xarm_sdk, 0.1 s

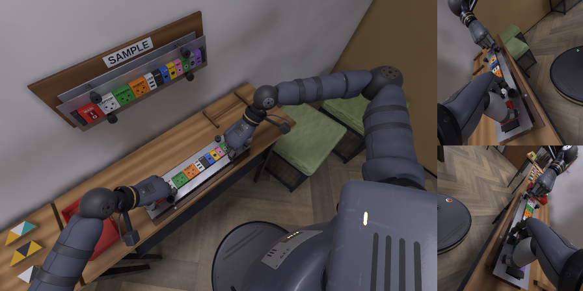R 427 -94 63, -1 0 -100, -11 99 0, 28, tips 15 17 125, 17 78 126, 6 44 74, -10 41 66, -22 39 60. L 410 201 66, 0 0 -100, -10 99 0, 29, tips 15 -18 124, 13 -80 125, 6 -43 74, -10 -40 66, -22 -39 59. Base. Camera 181 132 711, 41 -25 -88, -54 -84 -2
right.set_servo_cartesian([426.7, -94.3, 63.3, -179.8, -0.5, -173.8])
right.set_gripper_position(251)
right.move_thumb(15.0, 17.5, 124.5)
right.move_index(17.2, 78.1, 125.6)
right.move_middle(6.3, 43.5, 74.0)
right.move_ring(-10.0, 40.6, 65.9)
right.move_little(-21.7, 39.5, 59.5)
left.set_servo_cartesian([409.8, 200.9, 66.1, 180.0, 0.2, -174.0])
left.set_gripper_position(254)
left.move_thumb(14.9, -18.0, 124.4)
left.move_index(13.4, -80.2, 125.2)
left.move_middle(6.2, -43.2, 74.0)
left.move_ring(-10.2, -39.9, 66.2)
left.move_little(-21.8, -38.8, 59.4)
base.move(0.0, 0.0, 0.0)

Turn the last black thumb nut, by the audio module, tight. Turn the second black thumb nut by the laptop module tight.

right.set_servo_cartesian([445.2, -96.7, 66.2, -179.9, -0.1, -174.6])
right.set_gripper_position(256)
right.move_thumb(15.2, 17.2, 124.5)
right.move_index(14.2, 80.2, 125.6)
right.move_middle(6.3, 43.6, 73.6)
right.move_ring(-10.0, 40.6, 65.3)
right.move_little(-21.8, 39.7, 58.9)
left.set_servo_cartesian([395.0, 202.2, 63.0, 180.0, 0.1, -174.3])
left.set_gripper_position(260)
left.move_thumb(15.4, -17.9, 124.3)
left.move_index(14.6, -80.4, 125.4)
left.move_middle(6.1, -43.2, 74.1)
left.move_ring(-10.3, -40.0, 66.2)
left.move_little(-21.5, -38.8, 59.5)
